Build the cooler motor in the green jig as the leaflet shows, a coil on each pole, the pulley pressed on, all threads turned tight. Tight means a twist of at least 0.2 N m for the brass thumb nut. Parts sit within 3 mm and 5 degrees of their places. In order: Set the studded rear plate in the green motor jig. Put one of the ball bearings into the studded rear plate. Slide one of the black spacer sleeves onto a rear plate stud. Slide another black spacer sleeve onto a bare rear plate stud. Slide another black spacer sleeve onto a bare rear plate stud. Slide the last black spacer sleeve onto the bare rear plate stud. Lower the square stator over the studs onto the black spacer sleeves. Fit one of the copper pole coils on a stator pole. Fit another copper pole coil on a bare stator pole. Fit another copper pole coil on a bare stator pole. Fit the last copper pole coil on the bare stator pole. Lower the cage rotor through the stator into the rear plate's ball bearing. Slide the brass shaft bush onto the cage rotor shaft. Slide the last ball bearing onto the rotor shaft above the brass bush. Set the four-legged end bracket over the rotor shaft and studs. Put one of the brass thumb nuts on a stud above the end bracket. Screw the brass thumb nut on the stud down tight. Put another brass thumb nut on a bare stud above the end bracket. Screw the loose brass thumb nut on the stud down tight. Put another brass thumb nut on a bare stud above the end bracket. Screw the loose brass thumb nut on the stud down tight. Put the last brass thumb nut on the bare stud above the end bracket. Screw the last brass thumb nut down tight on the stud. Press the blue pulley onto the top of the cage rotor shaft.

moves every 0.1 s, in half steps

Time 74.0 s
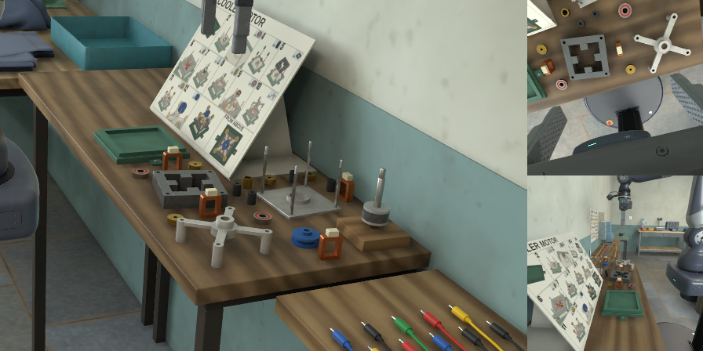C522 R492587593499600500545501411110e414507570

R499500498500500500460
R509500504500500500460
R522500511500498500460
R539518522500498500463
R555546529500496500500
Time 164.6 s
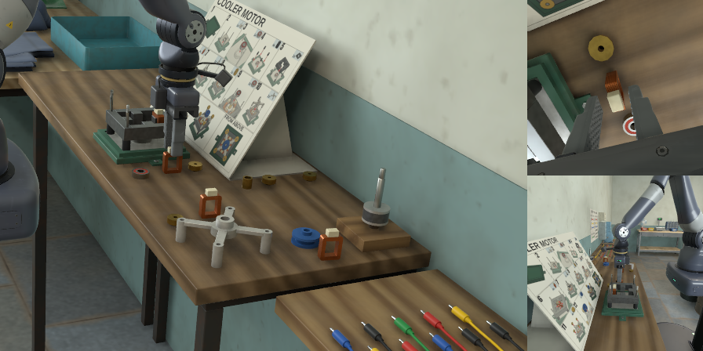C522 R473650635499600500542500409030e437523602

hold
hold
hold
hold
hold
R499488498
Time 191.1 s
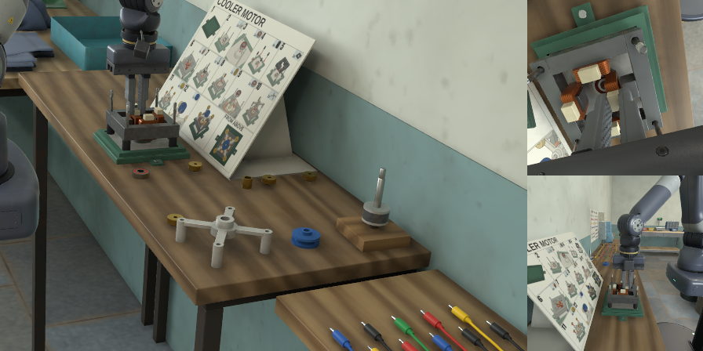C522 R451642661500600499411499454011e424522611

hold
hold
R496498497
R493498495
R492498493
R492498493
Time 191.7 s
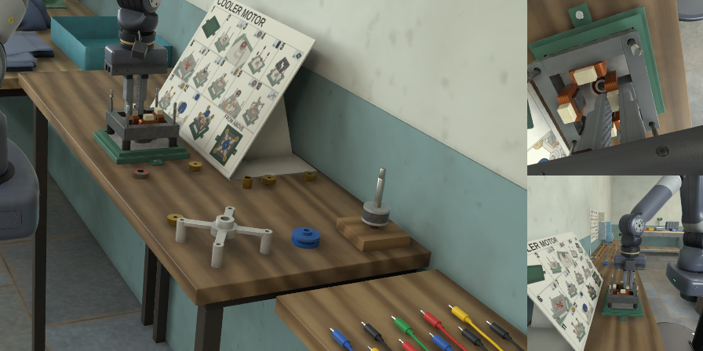C522 R450642660500600499411500454011e423521610

hold
hold
R499498498
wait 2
R495498496
R492498493
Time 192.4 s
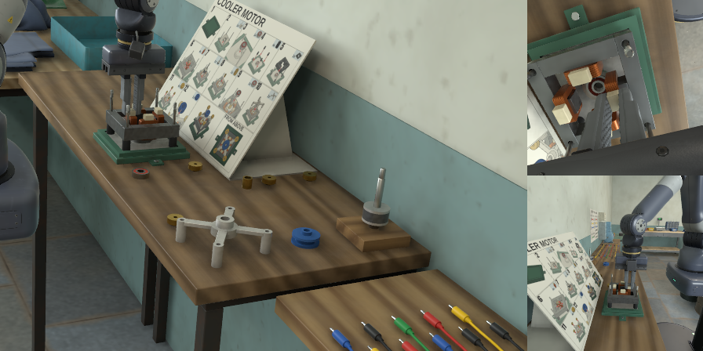C522 R450642660500600499411499454011e422521610

R489498492
R491498491
R494498494
hold
hold
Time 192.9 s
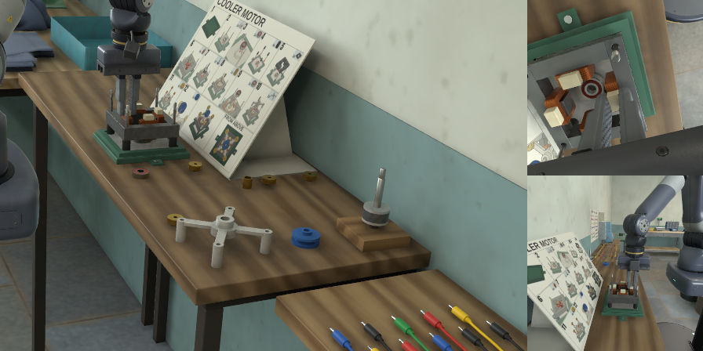C522 R447642658500600499411500454011e421520609

R499500498500500500510
hold
hold
hold
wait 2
R501478497
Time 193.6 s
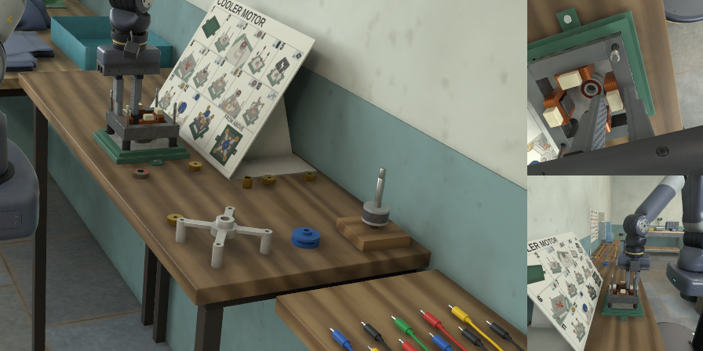C522 R447642658500600499411499454021e421520609

R503456496
R513436486500496500500
R529428475500490500509
R552438458501486497500
R568458442499484498500
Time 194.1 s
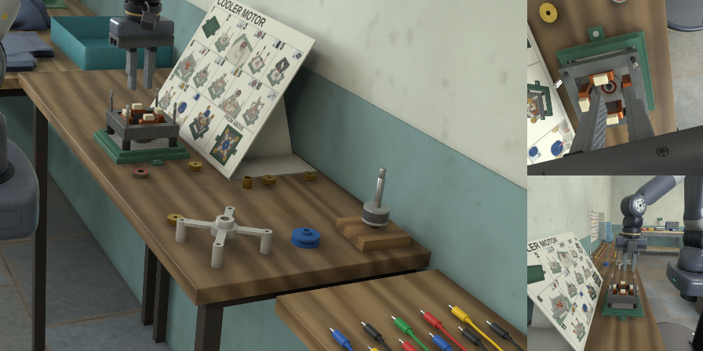C522 R456626652501600500415501447021e419514599

R577472433499482498500
R580480433498482496500
R580486433498480496500
R582490432498478496500
R582490432498480496500
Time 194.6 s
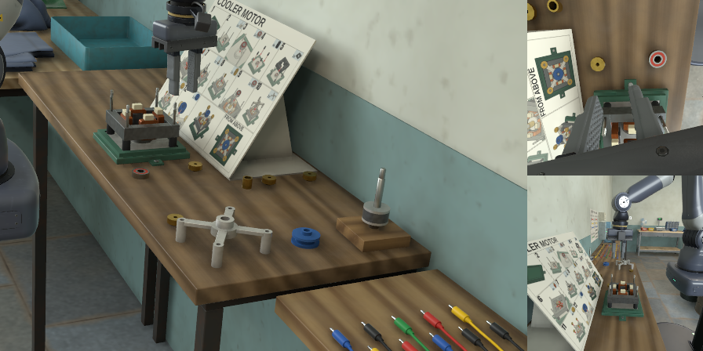C522 R478621634503600499426502432030e424513590

R584490433498480496500
R583492436498478496500
R584492438498478496500
R585492439498478496500
R585492442498478496500
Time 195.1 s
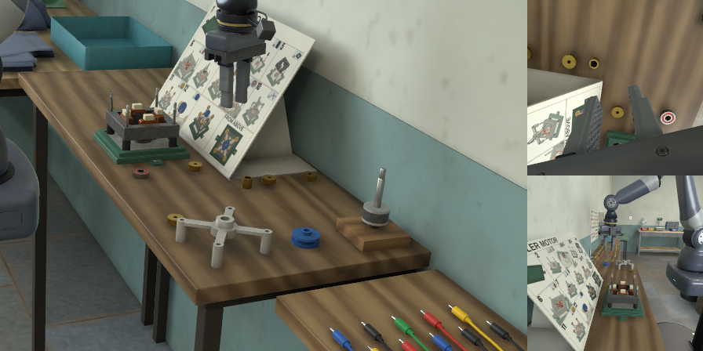C522 R501619618505600499442503419030e434515585

R586490441498478496500
R587490443498478496500
R590492444498478496500
R591492446496478497500
R591492446496478497500
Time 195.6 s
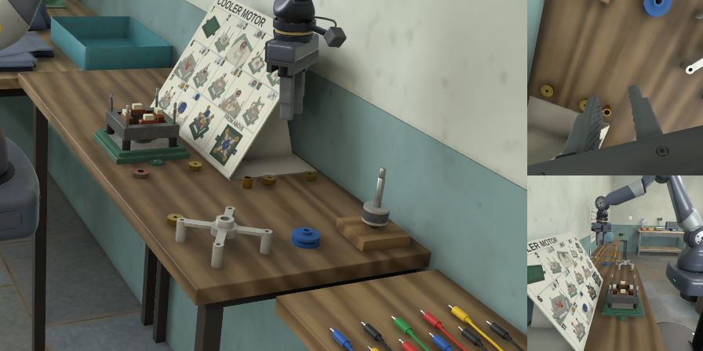C522 R526617603507600499460502408030e447522581

R589492446497480495500
R589492446497480495500
R592492447498480496500
R590496448498482496500
R588504452498484496500
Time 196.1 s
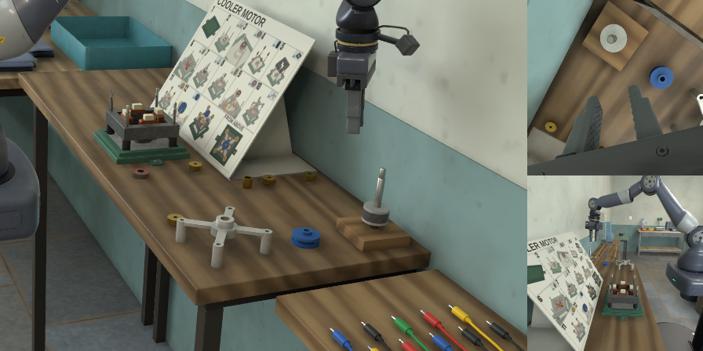C522 R551616589510599499478502403030e463534577

R574524464496486497500
R558542477497488499500
R533544489499492498500
R511536494
R499518498
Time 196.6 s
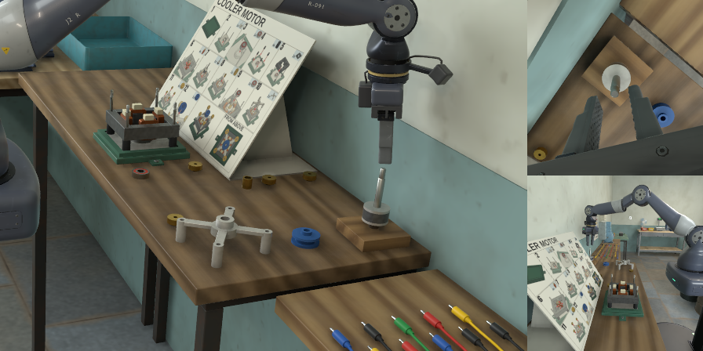C522 R562626585511599499485500401030e474547575

hold
hold
R498498501
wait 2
R496498502
hold
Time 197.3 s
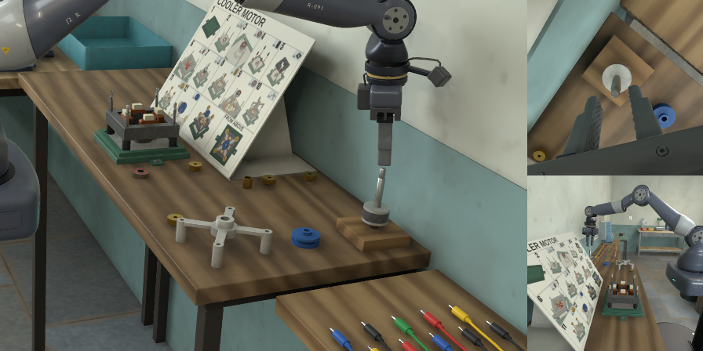C522 R562626585511599499485500401030e474547575

hold
hold
R499516498
R499536498
R499552498
R499556498
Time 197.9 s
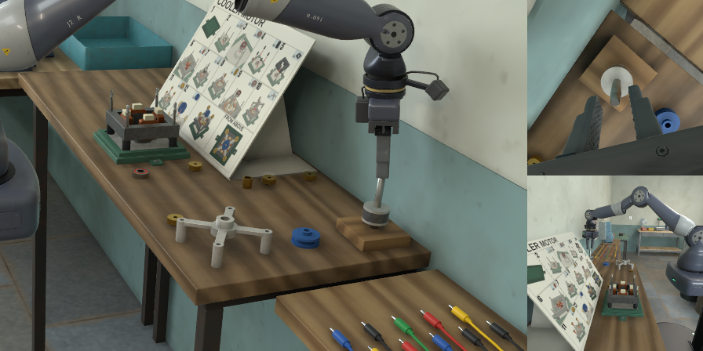C522 R562633585511599499485500401030e475549575

R497546499
R497532499
R498514501
hold
hold
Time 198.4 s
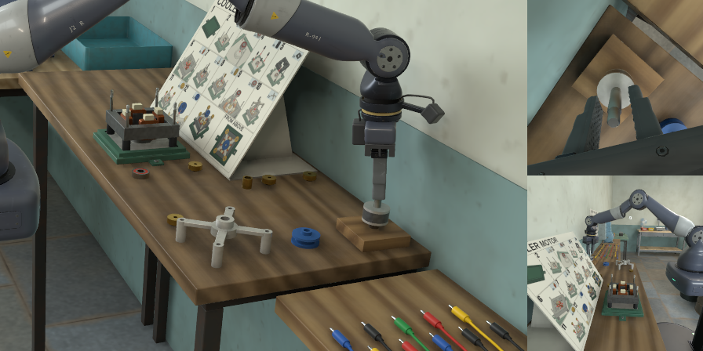C522 R562641585511599499485500401030e477552575

hold
R499498498500500500470
hold
hold
R497498499
hold
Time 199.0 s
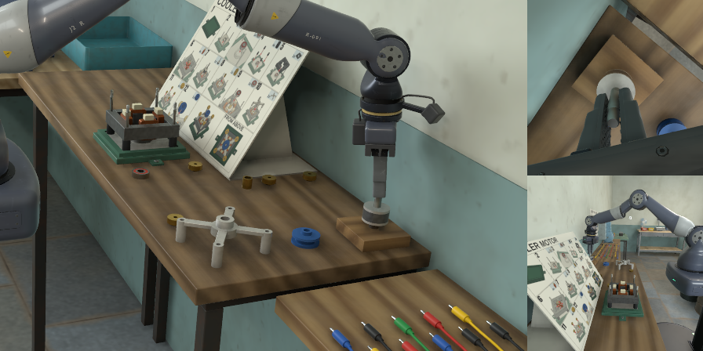C522 R562641585511599499485500401012e477552575

hold
R497488499
R497468499
R487446505
R462434514
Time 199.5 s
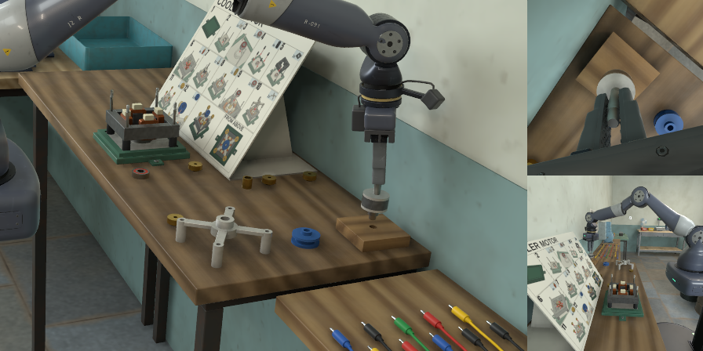C522 R560634586511599499485500401012e475549575

R436444528
R418460542500498500500
R410476552
R409482554500498500500
R407484555
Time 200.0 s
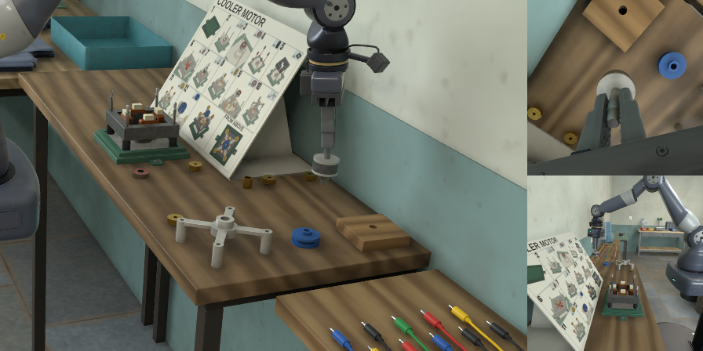C522 R537626598512599499487500401012e459531580

R409486554500498500500
R412486555500496500500
R411486558
R413484557501498502500
R411484558501498502500
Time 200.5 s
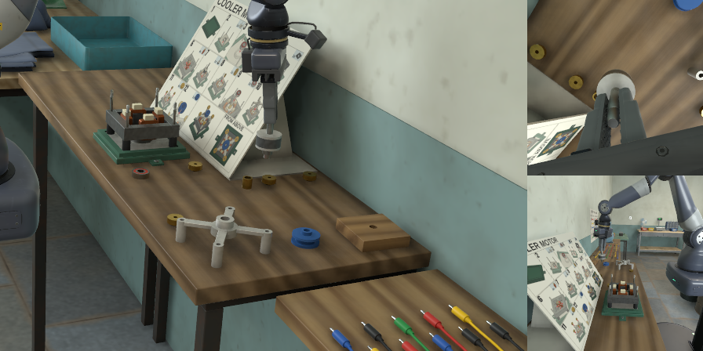C522 R513623614512599499489500401012e443520585

R414486559500496500500
R416486562
R417486564501498502500
R415486565501498502500
R417486566
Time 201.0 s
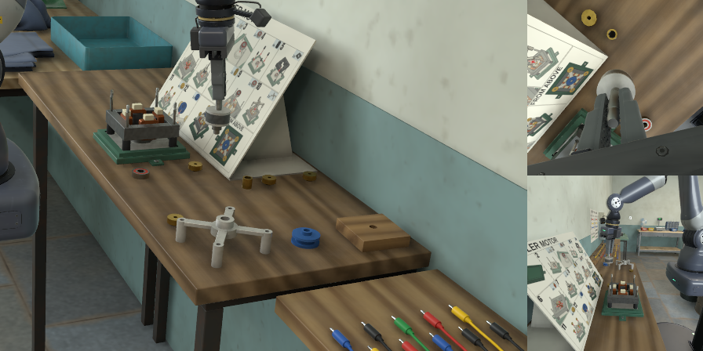C522 R490620631512599499491500400012e429514588

R418484568500496500500
R419484569
R421486568
R422488570501498502500
R422488570
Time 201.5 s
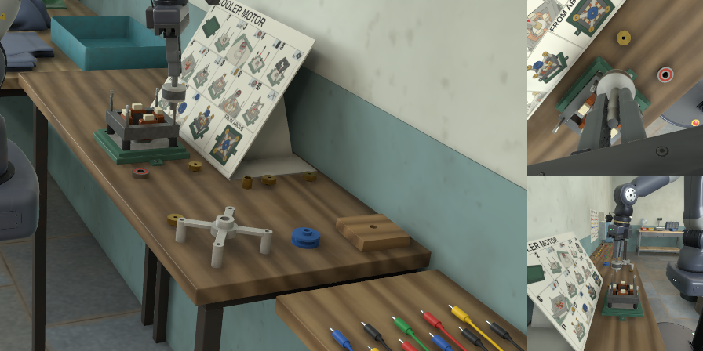C522 R468617650511599499493499400012e420513593

R424494569502498499500
R426500565502498499500
R446510548501498502500
R474524523
R492524507
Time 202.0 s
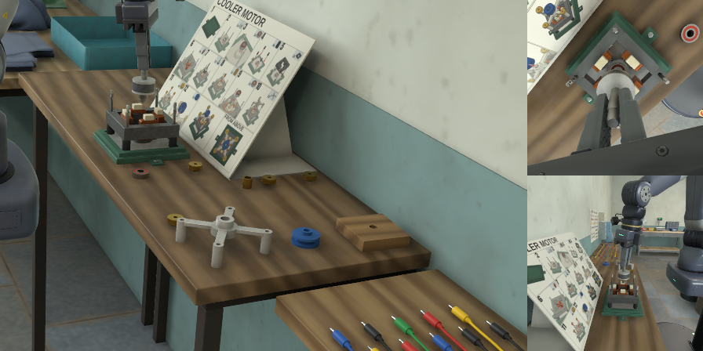C522 R454621663511599499495499400012e416514600

hold
R501498497
hold
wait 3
R500496496
R502496495
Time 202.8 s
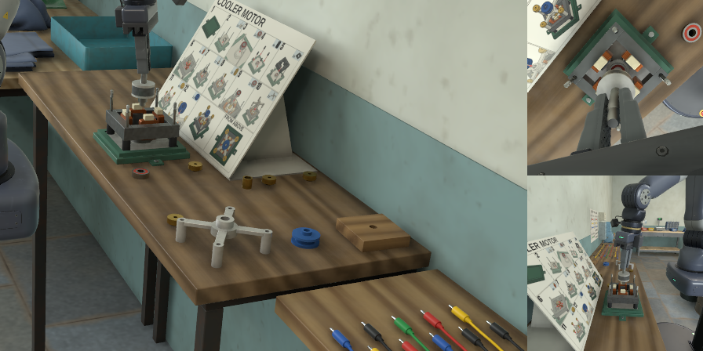C522 R454621662511599499495500400012e416515601

hold
hold
hold
R499508498
R499518498
R499522498
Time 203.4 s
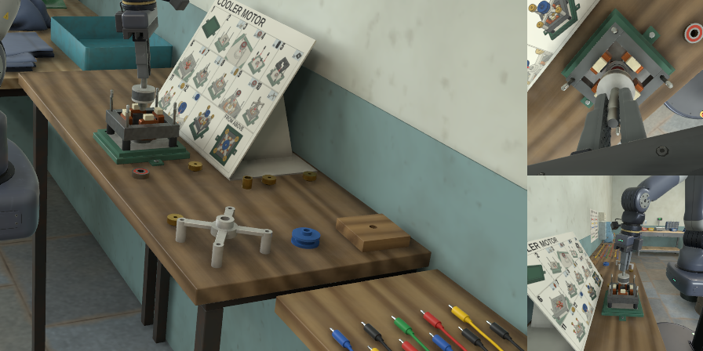C522 R455624662511599499495500400012e417515602

R499520498
R501522497
R501522497
R499520498
R498518496
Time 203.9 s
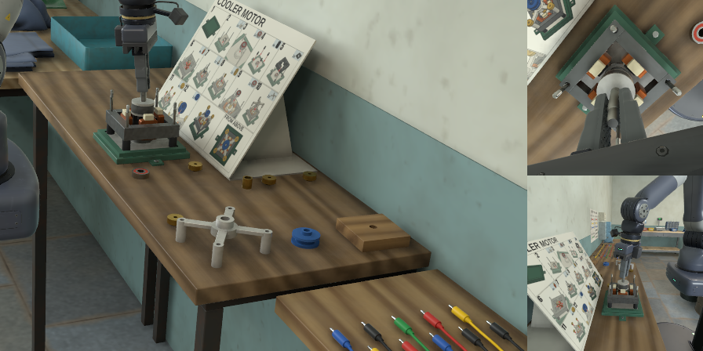C522 R455631662511599499495500400012e419517605

R500516496
R501514497
R499512498
R499510498
R501506497
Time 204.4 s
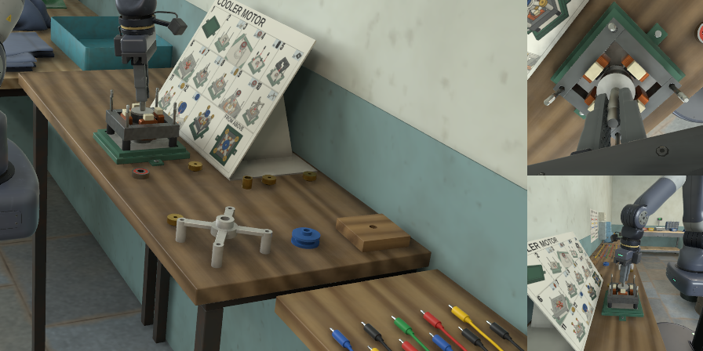C522 R455635662511599499495500400012e420519608

R501500497
hold
hold
R499500498
R499504498
R499506498
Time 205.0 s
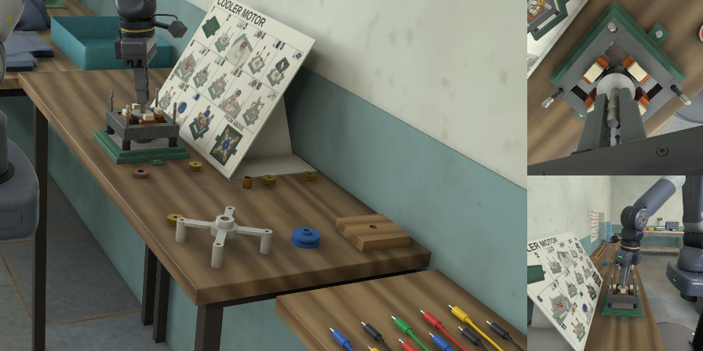C522 R455637662511599499495500400012e420519609

R499506498
R501506497
R501506497
hold
R498498496
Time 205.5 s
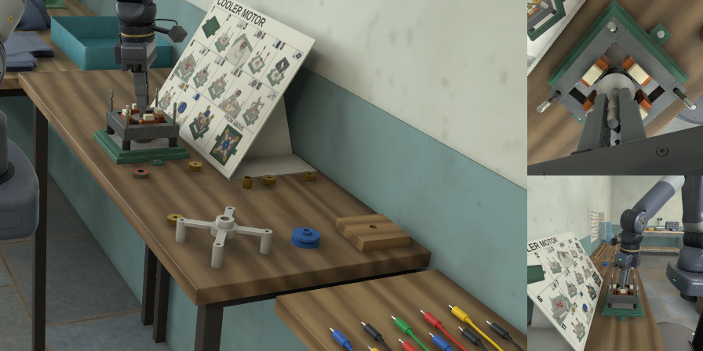C522 R455639662511599499495500400012e421520610

hold
hold
R499498498499500498512
hold
hold
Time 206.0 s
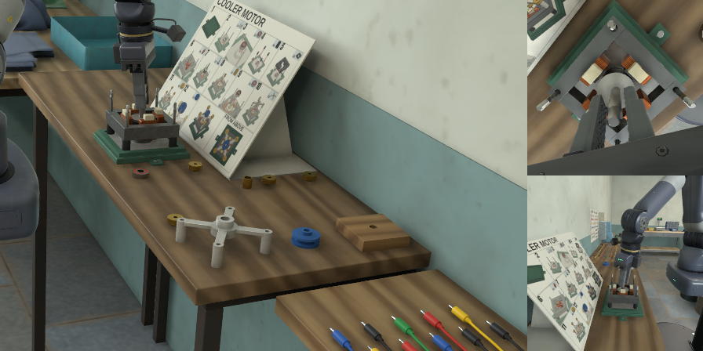C522 R454639662512599499495499400024e421520610

hold
R501500497
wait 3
R501478497
R501454497501498502500
R502430495501494502500
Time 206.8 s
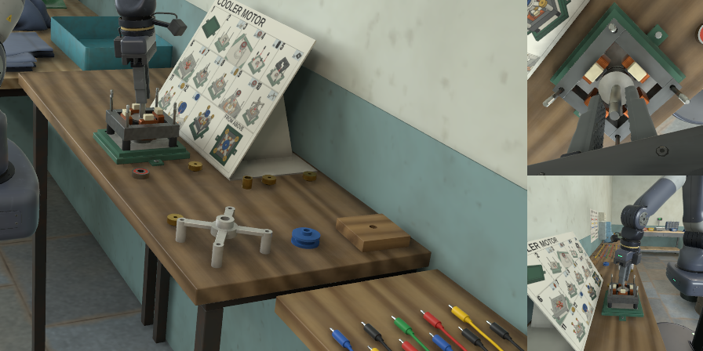C522 R455634662512599499495499400024e420519607

R507420492500488500512
R525438479498476501500
R543468465499466503500
R550492459499464503500
R550504459499464503500
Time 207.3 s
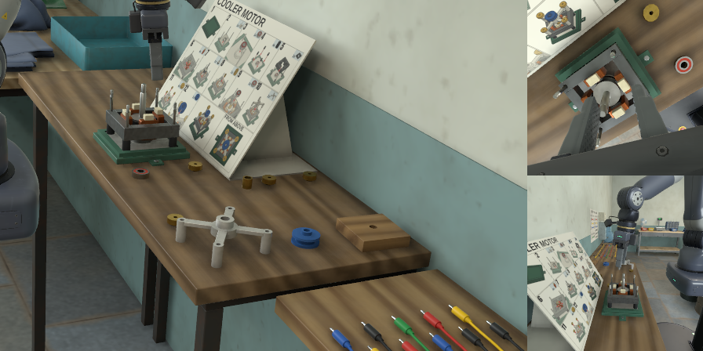C522 R463622656510599501519499402036e419514598

R548514462498464501500
R546516463498462501500
R544518464500462500500
R541518466501464502500
R541518466500464500500
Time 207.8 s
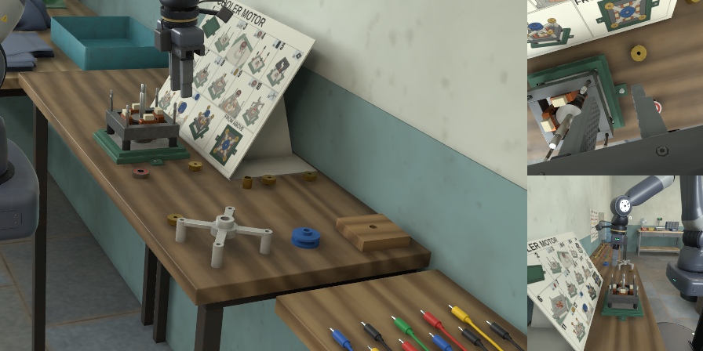C522 R475626647507600504551500414036e426515596

R543518465500462500500
R541518466500462500500
R542518468500462500500
R542518468500462500500
R543518465502462499500
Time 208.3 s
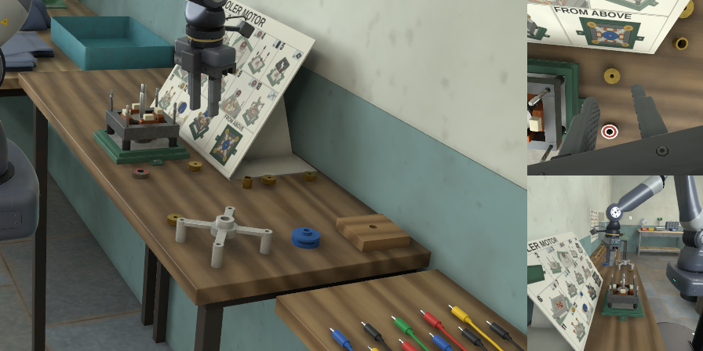C522 R487631639505600507578501437036e434518594

R541518466502464499500
R541518466502464499500
R545520466502462499500
R546524463502462499500
R547526465502464499500
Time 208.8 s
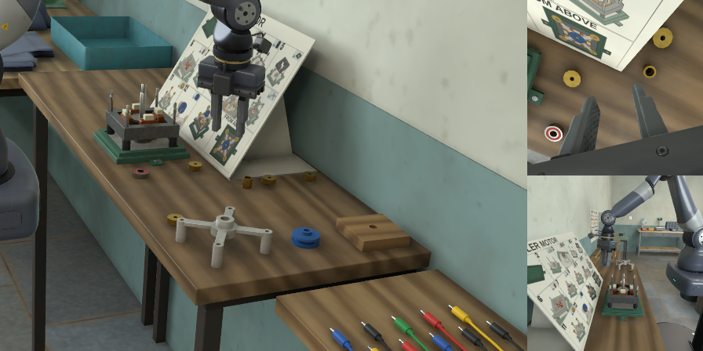C522 R498637630502599510595502468036e444522592

R546530468501464497500
R540542481503466496500
R530552493504470498500
R518550499502482499500
R506540499
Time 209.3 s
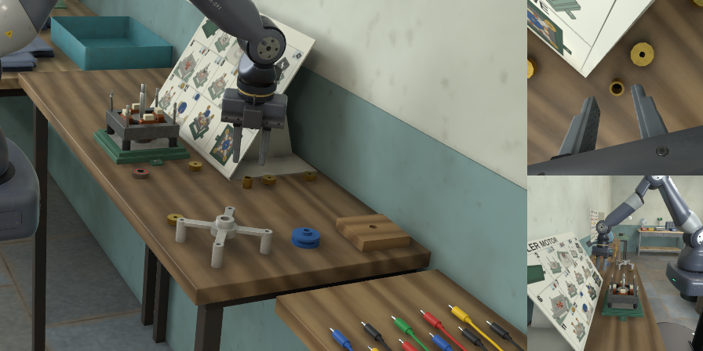C522 R508649626500599513600501495036e455531592

R500522500
R497506499
hold
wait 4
R497498499
hold
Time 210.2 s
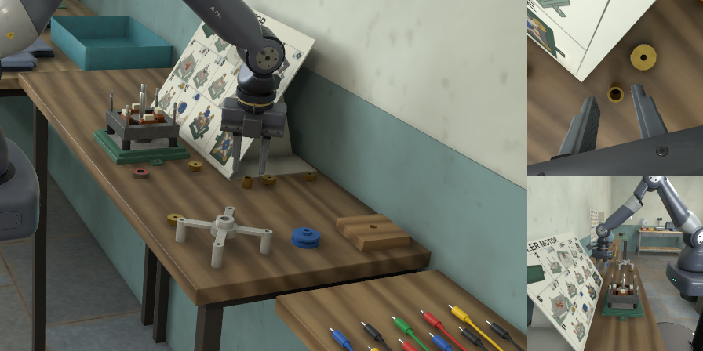C522 R508652626500599513600501495036e456532593

hold
hold
R500514500
R500528500
R499532498
R499522498
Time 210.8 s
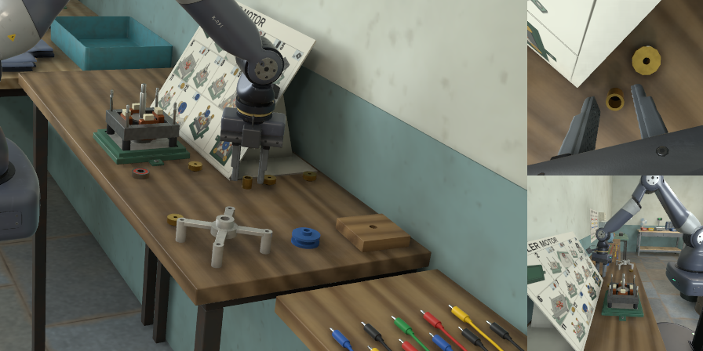C522 R508658626500599513600501495036e458535594

R499512498
R499502498
hold
hold
R497498499500500500464
hold
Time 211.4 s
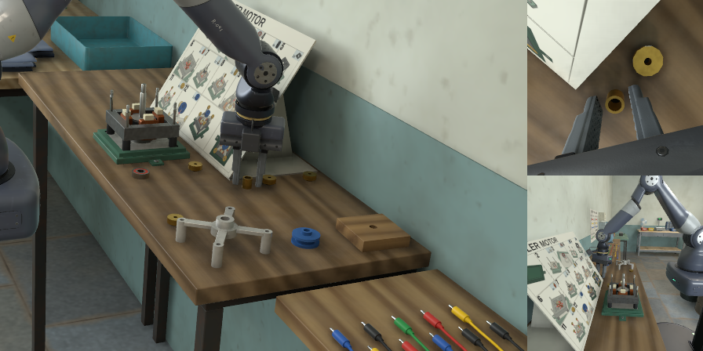C522 R508658626500599513600501495026e459536595

hold
hold
hold
hold
R499488498
R499468498
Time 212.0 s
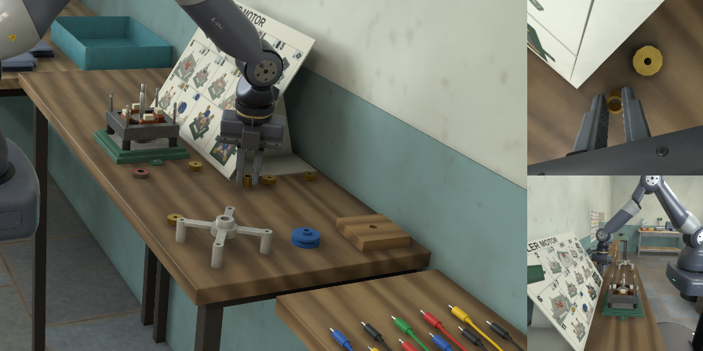C522 R508657626500599513600501495017e459535594

R491444496500504500500
R477426492498514501500
R459422500498524501500
R437438519498530501500
R425454534498534501500
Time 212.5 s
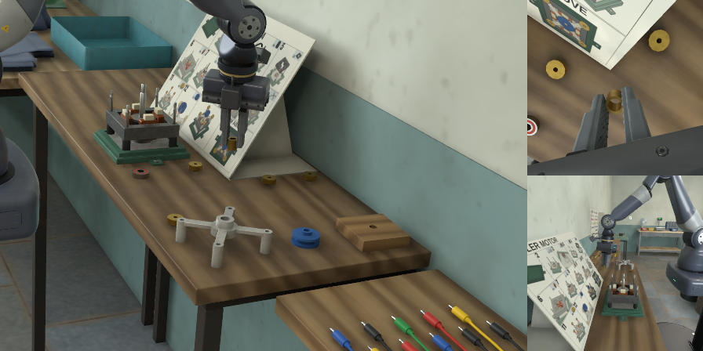C522 R498640628502599511597501476017e446524591

R424462540498536501500
R430466538500536500500
R430468538500538500500
R433470539500538500500
R435470545500536500500
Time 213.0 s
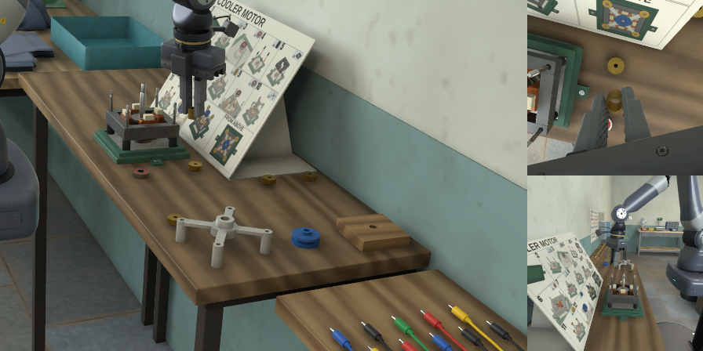C522 R479631639506599508583500444017e430516593

R437468548500536500500
R440468549501538502500
R442466552503538501500
R442464557502536499500
R442468561502534499500
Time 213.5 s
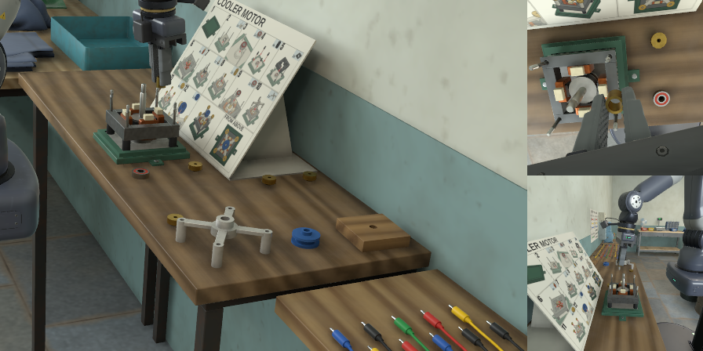C522 R462622654510599506560499420017e419513594

R442476564502534499500
R453494551502526499500
R475516525503514501500
R494522506503506501500
R501512497
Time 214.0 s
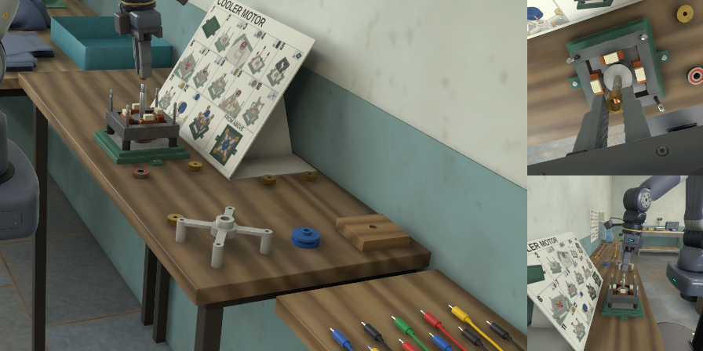C522 R454623663511599505546500411017e416514600

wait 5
R501500497
hold
hold
R501498497
hold
R501502497
R501510497
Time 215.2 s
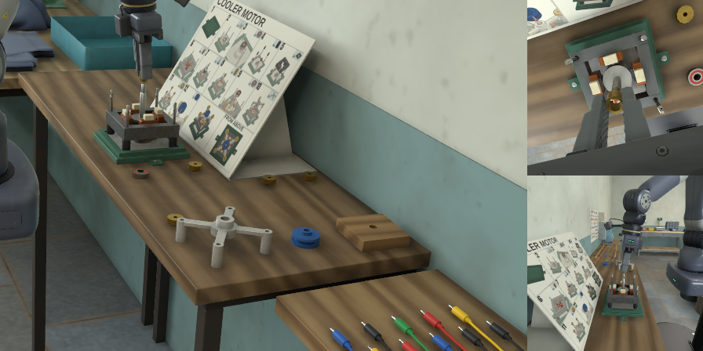C522 R455624663511599505546500411017e417514600

R501518497
R501518497
R499518498
R498518496
R499516498
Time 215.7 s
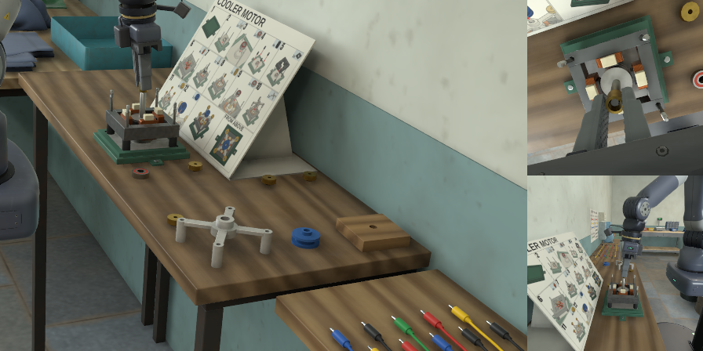C522 R455630662511599505546500411017e418516603

R501514497
R501512497
hold
hold
hold
R499514498
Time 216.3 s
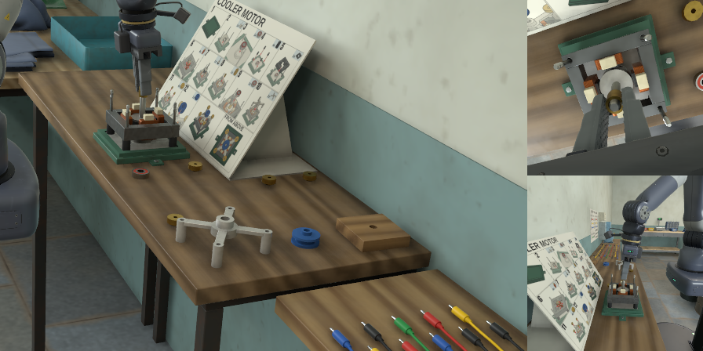C522 R455632662511599505546500411017e419517604

R499532498
R501542497
R501540497
R501530497
R499518498
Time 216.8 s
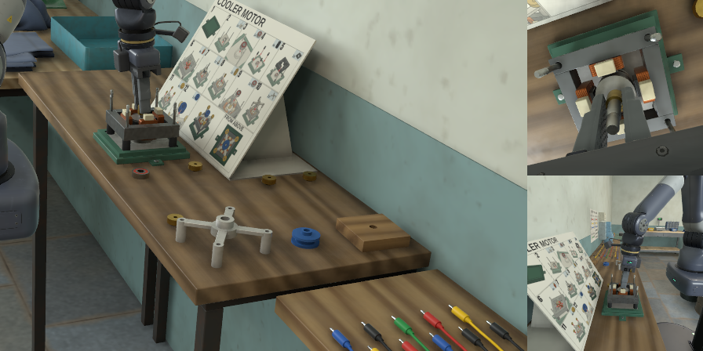C522 R455641662511599505546500411017e422520609

R499506498
hold
hold
R501498497500500500510
R501500497500500500509
